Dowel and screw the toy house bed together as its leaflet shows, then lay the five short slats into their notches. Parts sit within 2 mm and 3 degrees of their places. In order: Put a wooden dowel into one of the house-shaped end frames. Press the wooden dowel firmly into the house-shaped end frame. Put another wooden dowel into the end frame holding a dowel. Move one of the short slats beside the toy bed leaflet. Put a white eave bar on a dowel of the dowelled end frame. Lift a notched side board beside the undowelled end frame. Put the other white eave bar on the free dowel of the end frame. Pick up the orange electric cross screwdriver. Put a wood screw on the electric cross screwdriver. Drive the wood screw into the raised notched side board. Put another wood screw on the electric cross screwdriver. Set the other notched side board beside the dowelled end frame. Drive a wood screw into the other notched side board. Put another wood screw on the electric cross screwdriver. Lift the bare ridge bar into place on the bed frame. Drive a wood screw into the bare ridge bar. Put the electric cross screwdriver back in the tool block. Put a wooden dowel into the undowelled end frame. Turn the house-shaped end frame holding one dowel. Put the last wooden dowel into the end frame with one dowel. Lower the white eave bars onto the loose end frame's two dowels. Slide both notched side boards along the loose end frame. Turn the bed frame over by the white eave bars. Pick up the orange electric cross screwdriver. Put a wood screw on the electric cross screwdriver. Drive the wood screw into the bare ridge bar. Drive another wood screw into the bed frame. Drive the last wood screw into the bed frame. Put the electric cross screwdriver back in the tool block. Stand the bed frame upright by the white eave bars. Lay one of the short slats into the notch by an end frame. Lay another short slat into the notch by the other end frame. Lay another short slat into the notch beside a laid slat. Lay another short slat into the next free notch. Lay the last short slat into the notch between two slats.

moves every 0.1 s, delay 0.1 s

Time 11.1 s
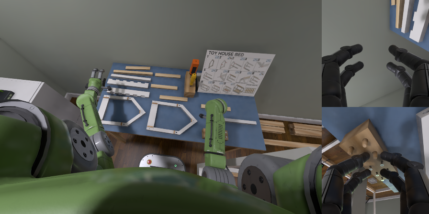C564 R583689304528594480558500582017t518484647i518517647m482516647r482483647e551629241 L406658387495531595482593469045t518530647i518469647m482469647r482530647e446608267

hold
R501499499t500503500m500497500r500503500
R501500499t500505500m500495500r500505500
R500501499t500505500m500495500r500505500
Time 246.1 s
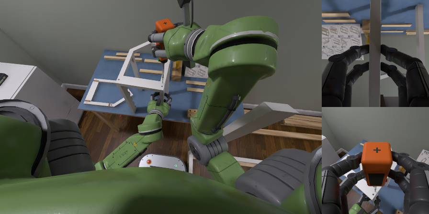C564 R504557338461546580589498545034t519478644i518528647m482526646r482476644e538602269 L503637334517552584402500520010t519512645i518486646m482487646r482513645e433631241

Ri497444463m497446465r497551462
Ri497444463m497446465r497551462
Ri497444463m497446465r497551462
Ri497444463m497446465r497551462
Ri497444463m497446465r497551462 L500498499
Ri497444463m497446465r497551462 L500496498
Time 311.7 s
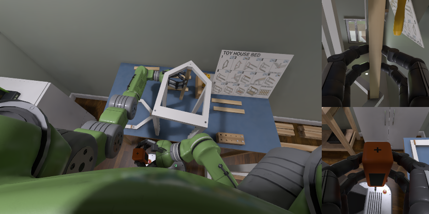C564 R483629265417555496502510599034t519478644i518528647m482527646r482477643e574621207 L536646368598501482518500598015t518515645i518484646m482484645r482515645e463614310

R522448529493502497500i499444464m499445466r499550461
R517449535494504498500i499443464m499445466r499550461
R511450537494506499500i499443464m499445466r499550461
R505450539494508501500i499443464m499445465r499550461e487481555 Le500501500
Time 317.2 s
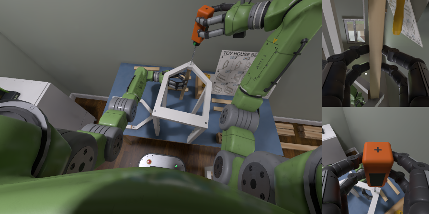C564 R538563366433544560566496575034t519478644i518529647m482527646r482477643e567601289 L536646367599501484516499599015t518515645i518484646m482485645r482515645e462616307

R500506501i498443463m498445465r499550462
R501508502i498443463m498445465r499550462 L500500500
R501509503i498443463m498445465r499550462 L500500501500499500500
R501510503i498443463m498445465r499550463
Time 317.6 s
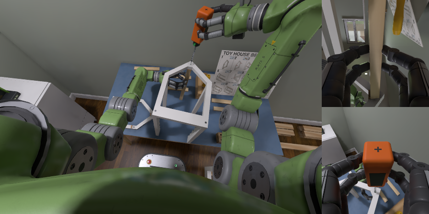C564 R538564366433544560565495576034t519478644i518529647m482527646r482477643e567601289 L536646368599501484516499599015t518515645i518485646m482485645r482516645e463615308

R501510503i500443461m500445463r500548471 Li499551452m499550456r499451465
R501510503
R501510503
hold
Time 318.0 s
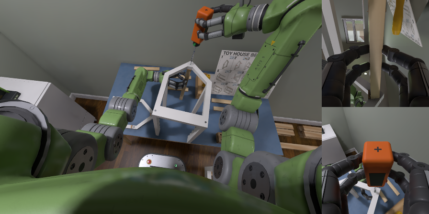C564 R538564367433544560565495576034t519478644i518528647m482527646r482477643e567601290 L536646368599501485515499599015t518515645i518485645m482485645r482516646e463616308

R501510503
hold
hold
L500500500500499500500
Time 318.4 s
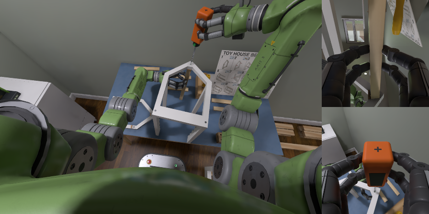C564 R538564367433544560565495576034t519478644i518528647m482527646r482477643e567602290 L536646368599501485515499599015t518516645i518485645m482485644r482516646e463616308

Li499550454m499549458r499451465
R500509502 Lt500464477i499550455m499548459r499450463
hold
L501500501501499500500
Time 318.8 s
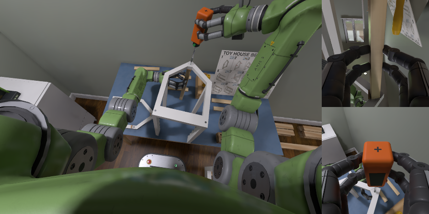C564 R538565367433544560565495576034t519478644i518528647m482527646r482477643e567602289 L536646368599501485515500599015t518517646i518486644m482486644r482517646e463616307

hold
hold
L500500501t500463476i499549456m499548460r499449462
hold
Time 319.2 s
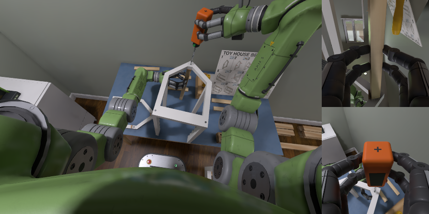C564 R538565367433544560565495576034t519478644i518528647m482527646r482477643e567602289 L536646368599501485515499599015t519517646i518486644m482486644r482517646e463616307

R501508502
R501509502 L500500500500498500500
R501509503 L500500500500497500500
R501510503 L500500501501497500500
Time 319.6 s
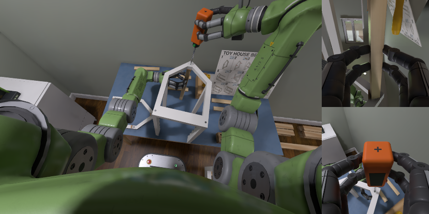C564 R538565367433544560565495576034t519478644i518528647m482527646r482477643e567602289 L536646368599500487513500599015t519517646i518486644m482486644r482517646e462617306

R501511503 L501500501501497500500
R501512503 L500500501500497500500
L500500501500497500500i499549457m499548461r499449461
R501512504
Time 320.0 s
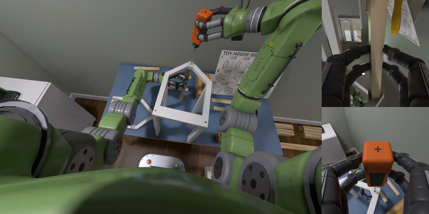C564 R538566367433544560565495576034t519478644i518528647m482527646r482477643e567602289 L536646368599500489511499599015t519517646i518486644m482486644r482517646e462617305

hold
L501500501500497500500
R501512503
hold
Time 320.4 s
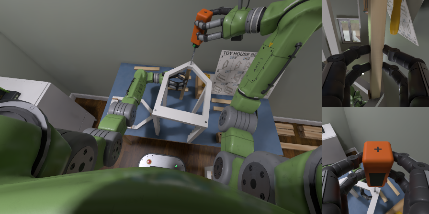C564 R539566367433544560564495576034t519478644i518528647m482527646r482477643e567603289 L536646368600500491509500600015t519517646i518486644m482486644r482517646e462618303

L500500501501498500500
hold
R501512503 Li499549458m499548462r499448460
L500500501500497500500
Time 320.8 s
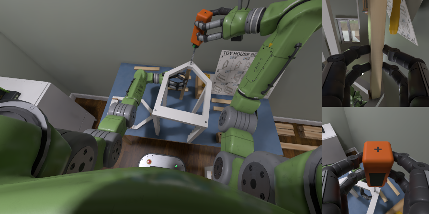C564 R539566367433544560564495576034t519478644i518528647m482527646r482477643e567603289 L536646368600500491509499600015t519517646i518486644m482486644r482517646e462619303

hold
hold
R501511503
R501511503
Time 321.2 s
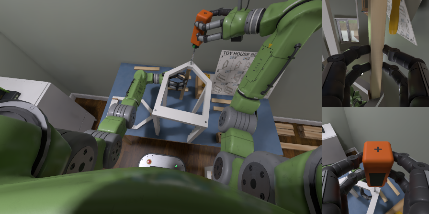C564 R539567367433544560564495576034t519478644i518528647m482527646r482477643e567603289 L536646368600500492508499600015t519517646i518486644m482486644r482517646e462619302

R501511503 L500500500501497501500
R501511503
L501500500500497500500t500462475i499549458m499547463r499448459
R501512503 L500500501500497500500
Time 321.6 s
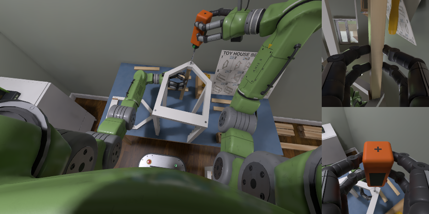C564 R539567367432544559564495576034t519478644i518528647m482527646r482477643e567603289 L536646368600501494506499600015t519517646i518486644m482486644r482517646e461620300

L500500501501497500500
L500500501501497500500
R501512503
L500500501500497501500
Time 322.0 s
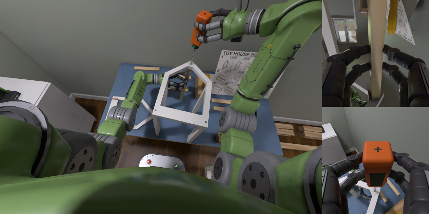C564 R539567367432543560564495576034t519478644i518528647m482527646r482477643e567603289 L536646368600501496504499600015t519517646i518485644m482486644r482517646e461620299

R501511502 L500500500
R500509502 L500500500501497500500
R500507502 L500500500i499549459m499547464r499448459
R500504501 L500500499
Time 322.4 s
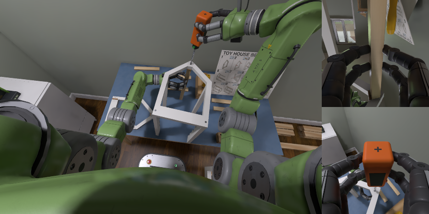C564 R539567367433544559564495576034t519478644i518528647m482527646r482477643e567603288 L536646368600501497503499600015t519517646i518485644m482486644r482517646e461621298

R500504500
hold
hold
hold
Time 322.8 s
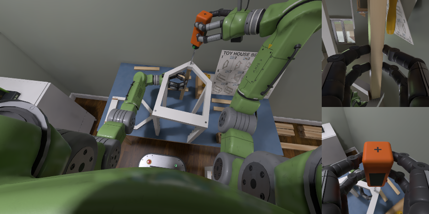C564 R538567366433544560565496576034t519478644i518528647m482527646r482477643e567603288 L536646367600501498502499600015t519517646i518486644m482486644r482517646e461621296

hold
Rr500549470
Lt500462474i499549460r499448458
L499501500
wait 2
L500501499
hold
R500504500 Lm499547465r499448457
hold
R499504500 L500501498
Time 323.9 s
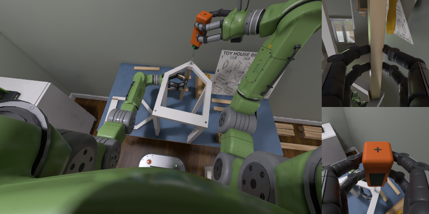C564 R539567366433544560565496576034t519478644i518528647m482527646r482477643e567603288 L536646367600501498502499600015t519517646i518485644m482486644r482517646e461621296

R499504500
hold
R500504500
hold
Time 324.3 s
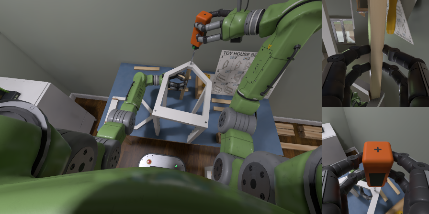C564 R538567366433544560565496576034t519478644i518528647m482527646r482477643e567603288 L536646367600501498502499600015t519517646i518485644m482486644r482517646e461622296

hold
R500505500 L500501499500498501500
R500507501 Lt499462473i500549461m499547466
R500508501 L500501499500498500500
R501510502 L500501499
R501511503 L500501499501498500500
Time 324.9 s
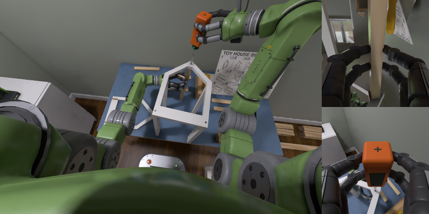C564 R538567366433544560565495576034t519478644i518528647m482527646r482477643e567604288 L536646367600501500500499600015t518517646i518486644m482486644r482517646e461622295

R501512503 L500501500501497501500
R501513503
hold
Li499548462m499546467r500448456
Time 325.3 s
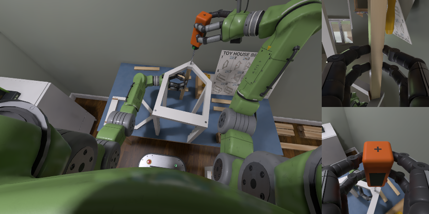C564 R538568366432543560564495576034t519478644i518528647m482527646r482477643e567604288 L536646368600501501499499600015t518517646i518486644m482486644r482517646e461622295

hold
R501513503
L500501499500497500500
hold
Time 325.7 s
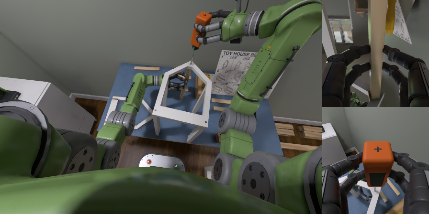C564 R538568366432543560564495577034t519478644i518528647m482527646r482477643e567604288 L536646368600501501499499600015t518517646i518486644m482486644r482517646e461622295

hold
R501513503 L500501500501498501500
hold
Lt501461472i499548463m499546467r499448455
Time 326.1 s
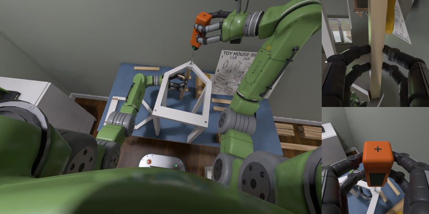C564 R538568366432543559564495577034t519478644i518528647m482527646r482477643e567604288 L536646368600501502498499600015t518517646i518486644m482486644r482517646e461623294

hold
L500501499501497500500
R500513503
hold
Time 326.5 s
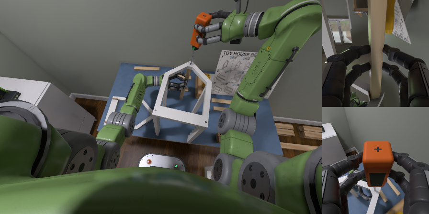C564 R538568366432543559564495577034t519478644i518528647m482527646r482477643e567604288 L536646368600500503497499600015t519517646i518485644m482486644r482517646e461623294

R501513503 L500501500500498501500
hold
hold
R501511503 L500501499500497500500t499461472m499546468r500448454
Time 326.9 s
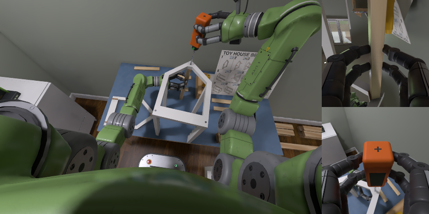C564 R538569366432543559564495577034t519478644i518528647m482527646r482477643e567605288 L536646368600501503497499600015t519517646i518485644m482486644r482517646e461623294

R501510502
R500508502 L500501498
R500507501
hold
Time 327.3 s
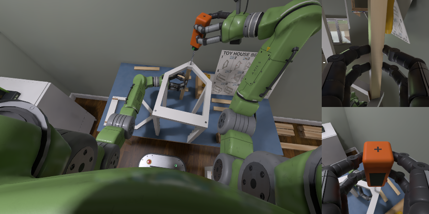C564 R538568366432544559564495577034t519478644i518528647m482527646r482477643e567604287 L536646367600500504496499600015t519517646i518486644m482486644r482517646e460623292

hold
R501508501
R501510502 L500501499501499501500
R501511503 L501501500501500501500
